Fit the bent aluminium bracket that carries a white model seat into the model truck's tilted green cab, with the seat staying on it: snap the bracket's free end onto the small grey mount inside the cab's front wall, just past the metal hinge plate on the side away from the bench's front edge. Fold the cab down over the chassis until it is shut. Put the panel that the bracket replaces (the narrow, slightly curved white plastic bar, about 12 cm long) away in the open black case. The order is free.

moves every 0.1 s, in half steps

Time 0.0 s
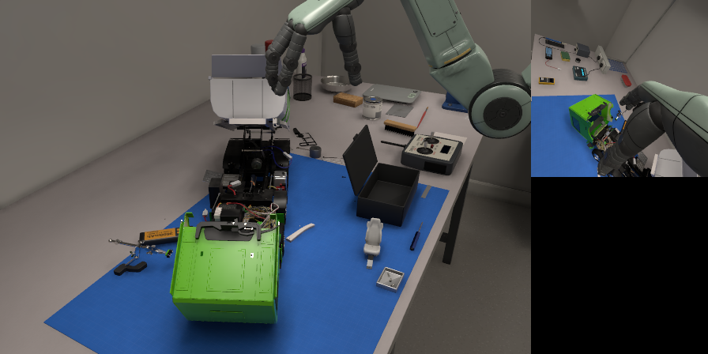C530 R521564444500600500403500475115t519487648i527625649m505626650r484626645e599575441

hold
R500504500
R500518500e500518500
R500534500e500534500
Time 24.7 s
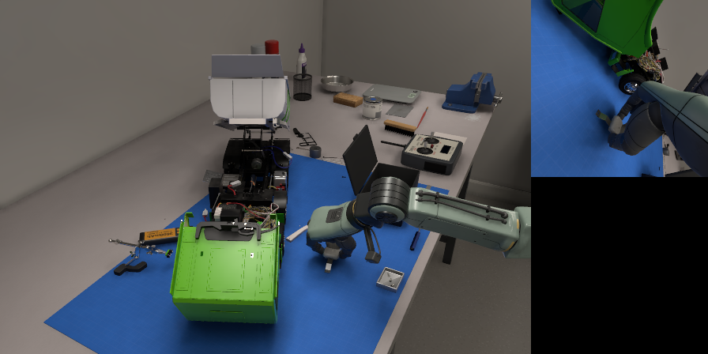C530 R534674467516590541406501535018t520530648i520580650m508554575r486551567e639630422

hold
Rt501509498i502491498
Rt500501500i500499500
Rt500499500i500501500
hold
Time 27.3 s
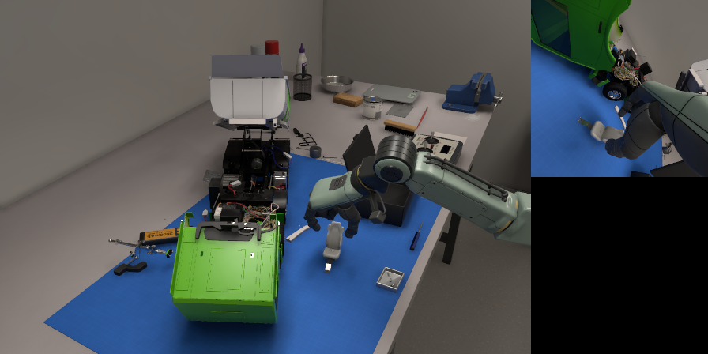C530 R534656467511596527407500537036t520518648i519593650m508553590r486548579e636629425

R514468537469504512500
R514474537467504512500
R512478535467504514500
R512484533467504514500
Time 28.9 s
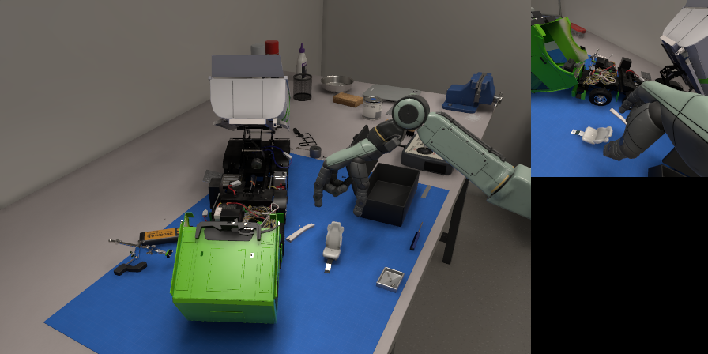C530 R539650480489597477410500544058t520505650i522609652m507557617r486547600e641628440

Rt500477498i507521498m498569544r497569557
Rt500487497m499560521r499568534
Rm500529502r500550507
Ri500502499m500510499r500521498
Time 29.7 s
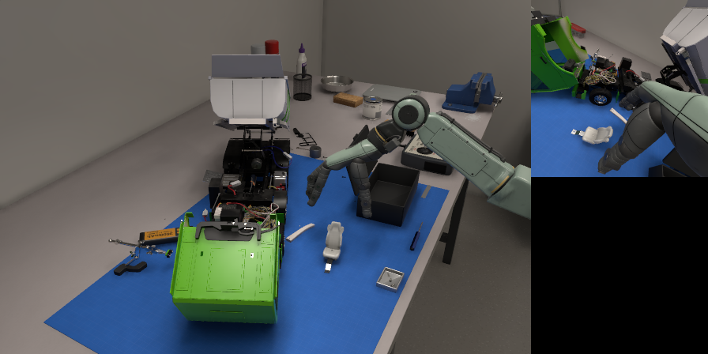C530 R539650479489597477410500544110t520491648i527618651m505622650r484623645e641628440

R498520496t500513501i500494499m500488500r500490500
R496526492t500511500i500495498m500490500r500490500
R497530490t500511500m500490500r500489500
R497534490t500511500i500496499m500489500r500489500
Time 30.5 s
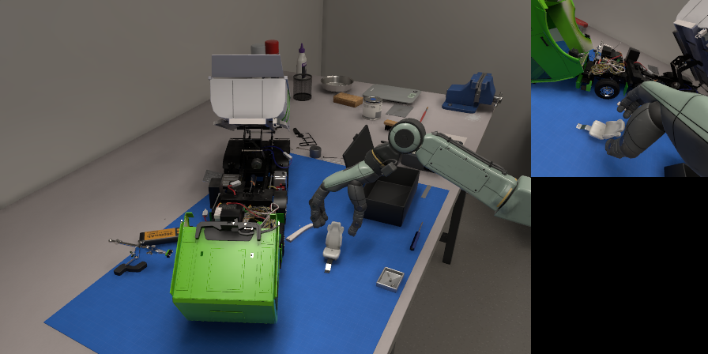C530 R538663476489597477410501544061t520518649i527600650m505597650r484596645e644630437

R498522494t500501500i501495500m500496500r500496500
R498522494t500501500i501495500
R498520496i500499500m500499500
R498518496t500499500m500499500
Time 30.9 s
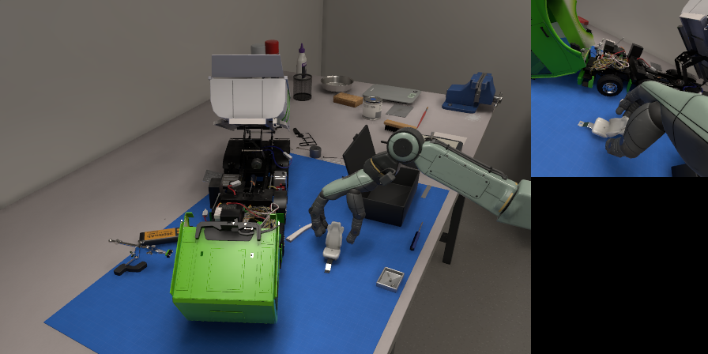C530 R537667475489597477410501544056t520519649i527594650m505593650r484594645e645631436

R500516496t500501500i500499500
Rt500506500i500496500m500498500
R500500498t500501500i500499500m500499500
Rm500501500
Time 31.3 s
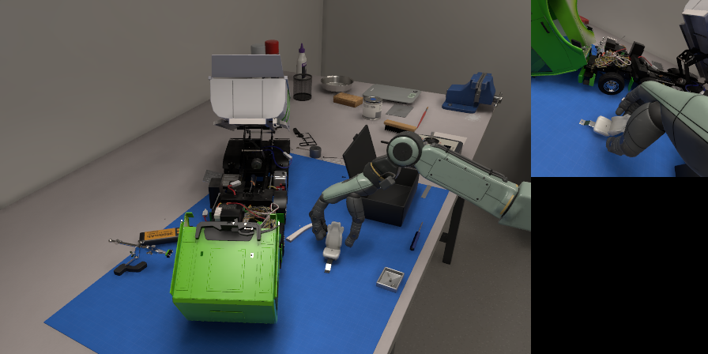C530 R537669474489597477410501544052t520521649i527592650m505592650r484594645e645631436

Ri500501500m500501500
Rt501509500i501497501
Rt500508501i502497501
Rt500508500
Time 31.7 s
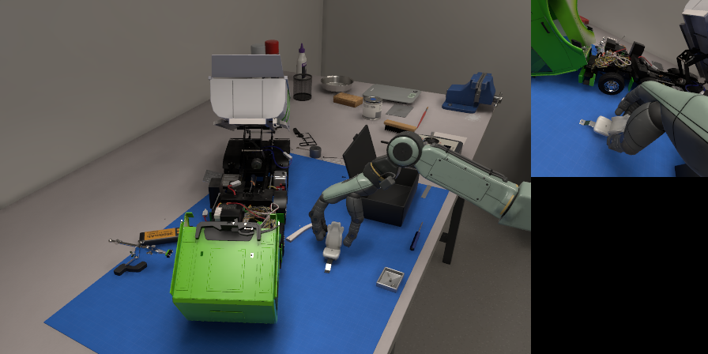C530 R537669474489597477410501544046t520527649i529590651m505593650r484594645e645631436

Rt500508500i501496500
Rt501509500i500496500
Rt501508500i500496500
Rt502509499i500496500
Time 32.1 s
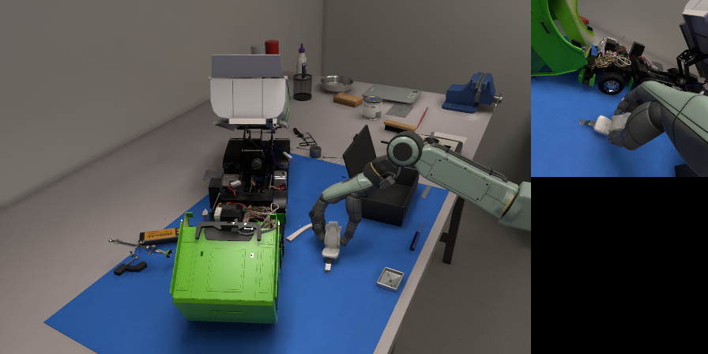C530 R537669474489597477410501544036t521535649i529587651m505593650r484594645e645631436

Rt501511498i500495500
Rt501511498
Rt500511498
Rt500511498
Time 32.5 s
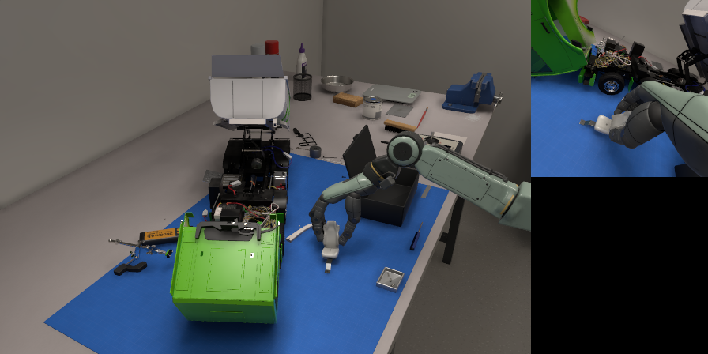C530 R537669474489597477410501544033t520539649i530589652m505593650r484594645e645631436

Rt500511498
hold
hold
hold
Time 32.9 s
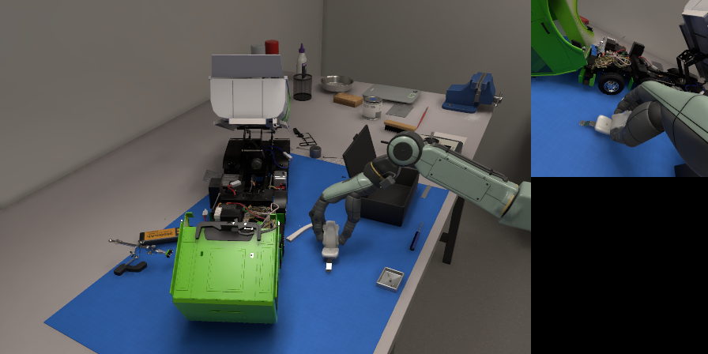C530 R537669474489597477410501544032t519540649i530590652m505593650r484594645e645631436

Rt500500499m500505500r500506501
Rt499498500
Rt499498500m500505501r500506500
Rt500502499m500505500r500505500
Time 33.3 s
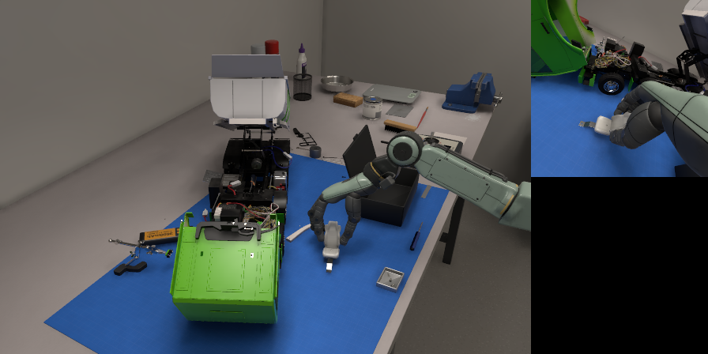C530 R537669474489597477410500544038t518536650i529586652m505598650r484600646e645631436

Rt500505499m500505500r500505500
Rt501508499m500504500r500505500
Rt502511498m500505500r500504499
hold
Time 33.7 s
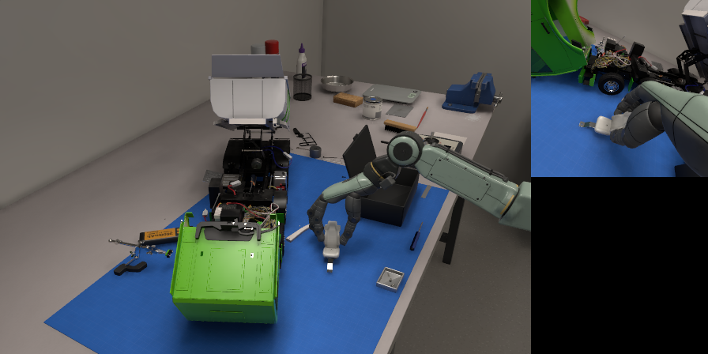C530 R537669474489597477410501544039t518538650i530587652m505604650r484606646e645631436

Rt501504499
Rt501504499
hold
Rt502506499
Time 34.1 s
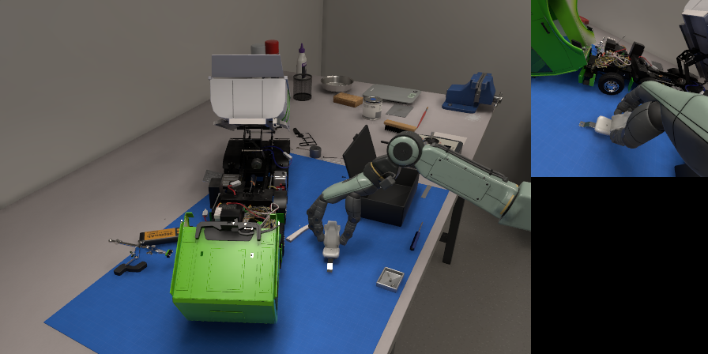C530 R537669474489597477410501544040t518538650i530588652m505606650r484607645e645631436

Rt502507499
R500494498506500504500t502508499
R500488494512498507500
R501482490520496505500
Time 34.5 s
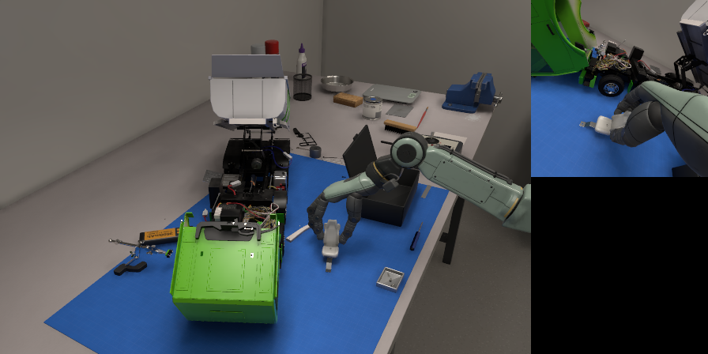C530 R537667474487598483410495542039t518539650i530588652m505606650r484607645e647632434

R499476486528496502500
R495476482532496498500
R493478480532496496500
R493480480532498496500
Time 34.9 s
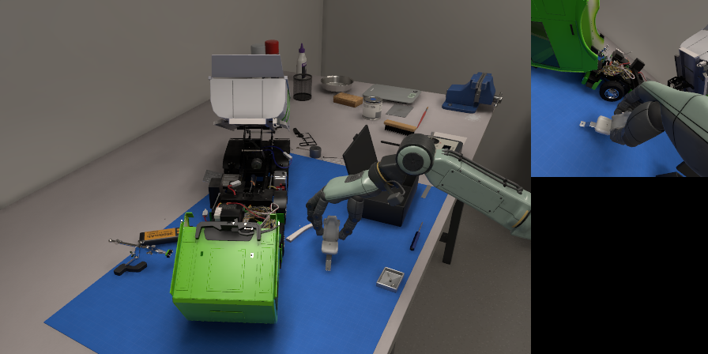C530 R536662471488599506408487538039t518539650i530588652m505606650r484607645e648633429

R493480480534498494500
R493482478534496494500
R493486476532496494500
R493488476532498496500
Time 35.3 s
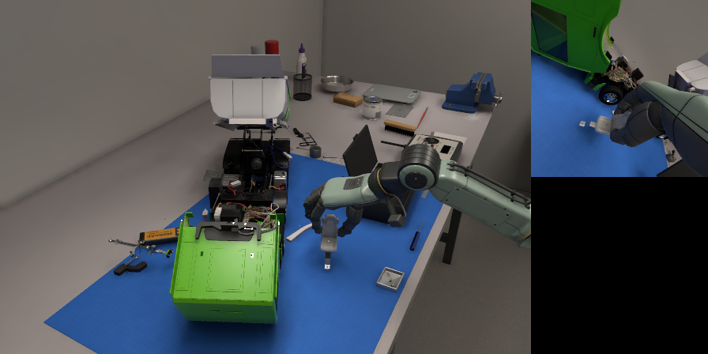C530 R535658467492595532407482532039t518539650i530588652m505606650r484607645e648634424

R493490476534498496500
R494492474534496494500
R494492474532496494500
R494494474532498496500
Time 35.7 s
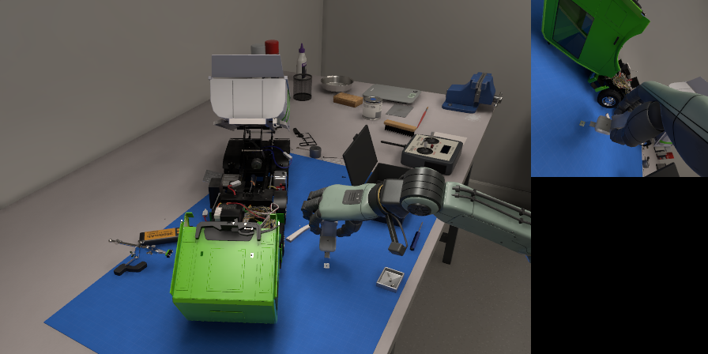C530 R533655463495583555406478524039t518539650i530588652m505606650r484607645e649634419

R494498472534498496500
R496500472534498496500
R496502472532498496500
R496504472532498496500
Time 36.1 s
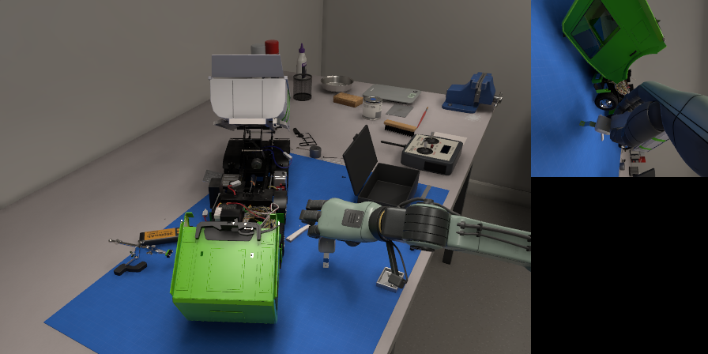C530 R532655457496567575405476517039t518539650i530588652m505606650r484607645e650634415

R496506472534498496500
R496508472534498496500
R496510474534498496500
R498512474532498496500
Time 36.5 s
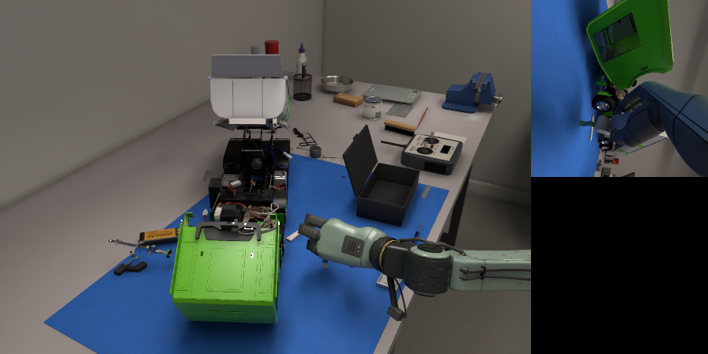C530 R531656452497544590404475509039t518539650i530588652m505606650r484607645e649634412

R498514474532498498500
R498516474534498498500
R497516476532498496500
R497510486518500497500
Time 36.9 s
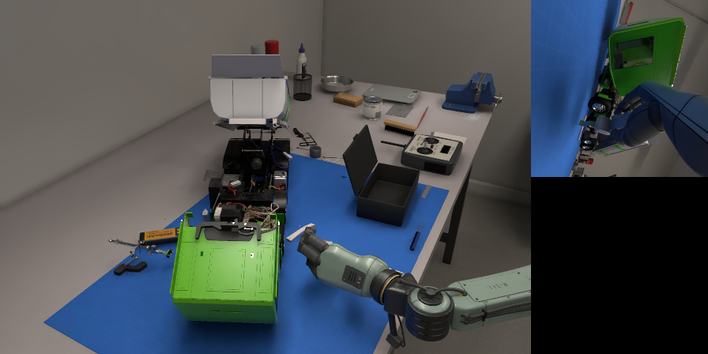C530 R531658446496522597403476502039t518539650i530588652m505606650r484607645e646633409

R498502496
hold
hold
R502502496
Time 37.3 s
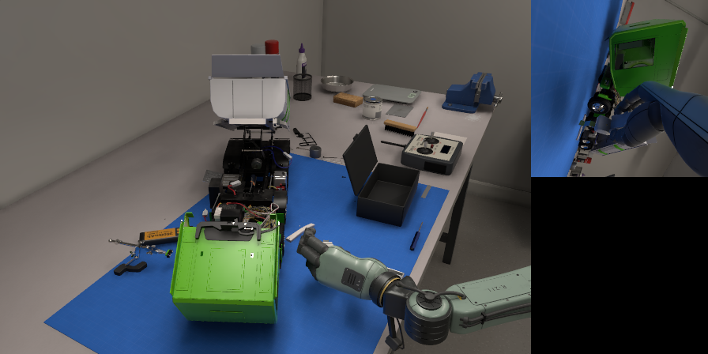C530 R531658446497522598403476502039t518539650i530588652m505606650r484607645e646633408

R501504490
R499508486496502500500
R499508482492502500500
R499508482488502499500
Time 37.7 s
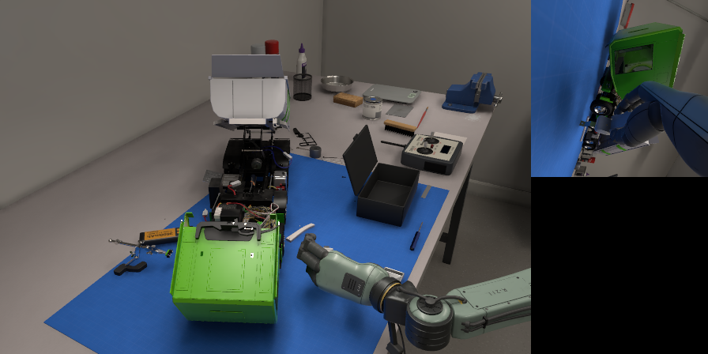C530 R531660443498526597403476504039t518539650i530588652m505606650r484607645e645632407

R499506484484500499500
R499506484480500499500
R499506482478500501500
R499508482478500501500
